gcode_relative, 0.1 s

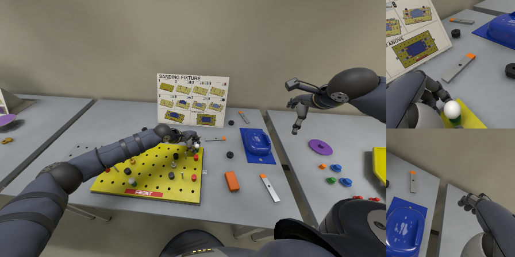R 401 -468 260, 0 0 -100, 81 -59 0, 96, tips 15 -32 110, 21 126 110, 4 127 111, -13 128 107, -29 120 89. L 505 -129 49, -28 -34 -90, -77 64 0, 18, tips 15 -24 124, 15 -69 125, 6 -44 66, -10 -42 58, -22 -41 53. Base. Head -14 46. Camera 129 -19 599, 67 -16 -72, -24 -97 0

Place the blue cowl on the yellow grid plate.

T1 G91 G1 X4.8 Y0.1 Z-8.8 A0.0 B0.0 C-3.7 S96.0
T2 G91 G1 X0.3 Y0.0 Z12.5 A0.0 B0.0 C0.0 S19.0
